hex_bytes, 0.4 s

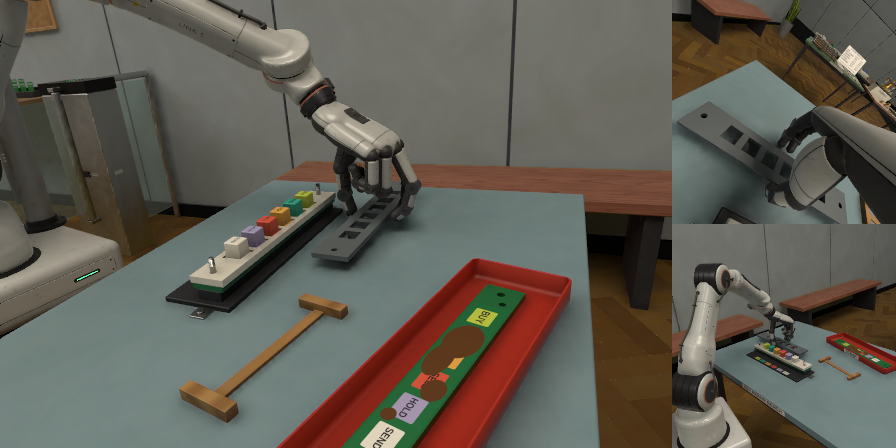R 43 297 810, 0 100 0, 91 0 -42, 68, tips 21 21 177, 33 110 178, 9 111 178, -14 57 94, -30 56 85. Base. Camera 1182, -3 37 93, 100 9 0

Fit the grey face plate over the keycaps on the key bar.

7FA7F983B80080080098B8028398008007A18017FF7B2800800800800800800800800800800
